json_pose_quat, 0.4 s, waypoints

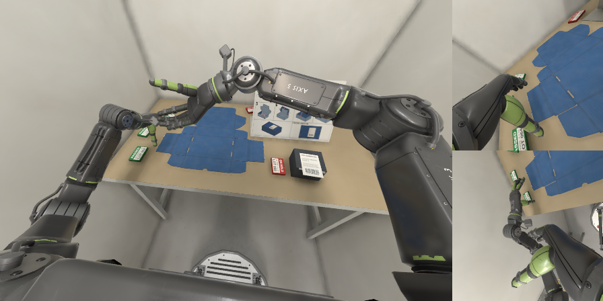R 417 216 383, -37 91 18, 25 28 -93, 96, tips 15 -12 123, 21 106 124, 4 106 125, -13 107 122, -28 104 102. L 559 359 132, 13 -1 -99, -99 1 -13, 96, tips 15 12 123, 21 -106 124, 4 -106 125, -13 -107 122, -28 -104 102. Base. Head 7 49. Camera 100 12 584, 65 8 -75, 12 -99 0
{"right": {"position": [0.417, 0.216, 0.383], "rotation": [0.767, -0.599, -0.230, 0.016], "gripper": 0.096, "thumb": [0.015, -0.012, 0.123], "index": [0.021, 0.106, 0.124], "middle": [0.004, 0.106, 0.125], "ring": [-0.013, 0.107, 0.122], "little": [-0.028, 0.104, 0.102]}, "left": {"position": [0.559, 0.359, 0.132], "rotation": [0.043, -0.701, 0.710, -0.050], "gripper": 0.096, "thumb": [0.015, 0.012, 0.123], "index": [0.021, -0.106, 0.124], "middle": [0.004, -0.106, 0.125], "ring": [-0.013, -0.107, 0.122], "little": [-0.028, -0.104, 0.102]}, "base": [0.000, 0.000, 0.000], "head": [0.117, 0.850]}

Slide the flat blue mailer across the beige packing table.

{"right": {"position": [0.474, 0.150, 0.306], "rotation": [0.634, -0.675, -0.377, 0.022]}, "left": {"position": [0.578, 0.360, 0.116], "rotation": [0.030, -0.702, 0.711, -0.037]}}
